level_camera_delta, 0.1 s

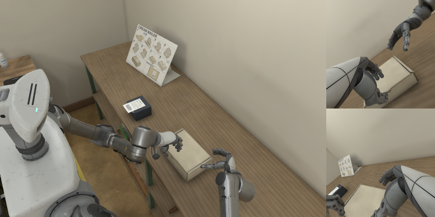R 208 915 607, -69 48 55, 66 10 75, 86, tips 9 -7 133, 25 95 135, 6 96 135, -11 123 125. L 36 920 644, 11 99 7, -84 13 -53, 43, tips 14 -22 134, 25 -80 135, 6 -83 135, -11 -80 131. Base. Camera 1056, 0 70 71, 100 1 0

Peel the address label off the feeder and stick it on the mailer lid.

R489496511493496474482t502510500i500490500m500489500r500500500 L463499541504500494485t501492500i500505500m500511500r500505500 B500500500
